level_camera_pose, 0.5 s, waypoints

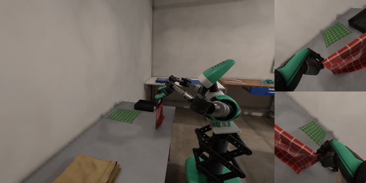R 237 459 1322, -3 100 0, -97 -3 25, 0, tips 16 46 122, 27 55 126, 4 53 125, -12 49 122, -27 50 109. L 179 461 1098, -4 100 0, 97 4 -26, 0, tips 17 -48 121, 29 -55 126, 3 -52 125, -12 -47 122, -28 -50 109. Base. Camera 681, 0 29 96, 100 1 0
R559615581497600500403497525000t500500500i500500500m500500500r500500500l500500500 L545615525496600500597504474000t500500500i500500500m500500500r500500500l500500500 B500500500

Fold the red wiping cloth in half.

R549625583497600500403497526000t503524487i493482492m501492496l500500501 L535625527497600499596503473000t502478488i491517492m501507496l500499500
